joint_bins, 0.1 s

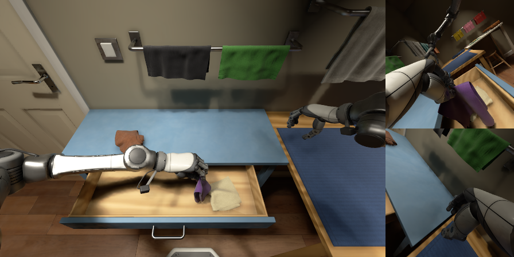R joints 25 96 -43 126 65 -29 26, 550 -405 953, 10 5 -99, 88 47 11, 47, tips 13 19 134, 25 82 136, 7 83 135, -11 83 131. L joints 44 52 -79 114 -61 11 111, 403 -28 865, 4 -52 -85, -5 85 -52, 1, tips 17 -42 134, 25 -59 136, 6 -59 135, -11 -53 132. Torso joints 714. Base. Head 0 47. Camera 134 -1 1412, 68 0 -73, 0 -100 0

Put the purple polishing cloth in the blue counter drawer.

128 128 128 128 129 128 128 115 128 128 128 128 128 128 128 128 128 128 128 128 124 127 132 126 130 135 123 0 128 128 128 128 128 128 128 128 128 128 128 128 127 128 128 128 128 128
